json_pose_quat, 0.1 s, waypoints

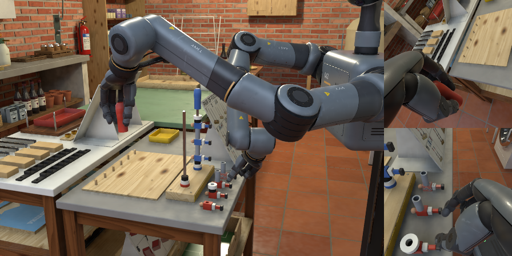R 405 -56 72, 54 -18 -82, -52 -84 -16, 16, tips 17 23 124, 26 69 125, 6 44 75, -13 40 66. L 701 207 341, 0 1 -100, -55 83 1, 15, tips 17 -32 123, 25 -63 124, 6 -65 124, -14 -60 121. Base. Camera 520 1105 586, 2 -96 -29, -100 -2 0
{"right": {"position": [0.405, -0.056, 0.072], "rotation": [0.003, 0.911, -0.286, 0.298], "gripper": 0.016, "thumb": [0.017, 0.023, 0.124], "index": [0.026, 0.069, 0.125], "middle": [0.006, 0.044, 0.075], "ring": [-0.013, 0.040, 0.066]}, "left": {"position": [0.701, 0.207, 0.341], "rotation": [0.002, -0.288, 0.958, 0.003], "gripper": 0.015, "thumb": [0.017, -0.032, 0.123], "index": [0.025, -0.063, 0.124], "middle": [0.006, -0.065, 0.124], "ring": [-0.014, -0.060, 0.121]}, "base": [0.000, 0.000, 0.000]}

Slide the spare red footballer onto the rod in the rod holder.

{"right": {"position": [0.408, -0.029, 0.072], "rotation": [-0.004, 0.913, -0.274, 0.301], "middle": [0.006, 0.044, 0.074], "ring": [-0.013, 0.041, 0.065]}, "left": {"position": [0.701, 0.206, 0.341], "rotation": [0.003, -0.288, 0.958, 0.000], "gripper": 0.000, "thumb": [0.018, -0.043, 0.120], "index": [0.025, -0.058, 0.123], "middle": [0.006, -0.060, 0.123], "ring": [-0.014, -0.061, 0.121]}}
